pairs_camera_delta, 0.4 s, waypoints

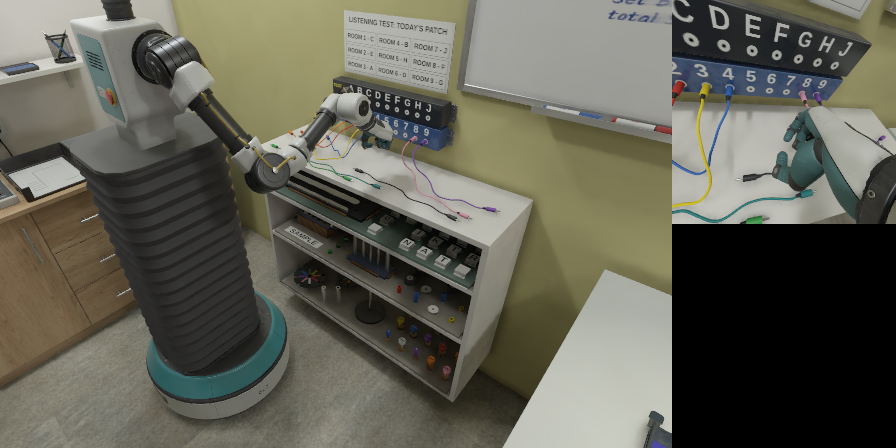R 126 -248 1355, -9 58 81, 94 -22 26, 8, tips 17 30 106, 18 63 108, 6 44 74, -10 41 65, -22 39 59. Base. Camera 1549, -3 -81 -58

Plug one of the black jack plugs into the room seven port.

position x=-34 y=+37 z=+39 rotation rx=+3.6 ry=-19.1 rz=-12.2 grip=+1 thumb thumb_x=+0 thumb_y=+0 thumb_z=+0 index index_x=+0 index_y=+0 index_z=-1 middle middle_x=+0 middle_y=+0 middle_z=+0 ring ring_x=+0 ring_y=+0 ring_z=-1 little little_x=+0 little_y=+0 little_z=+0 | base forward=+0 left=+0 turn_left=+0.0
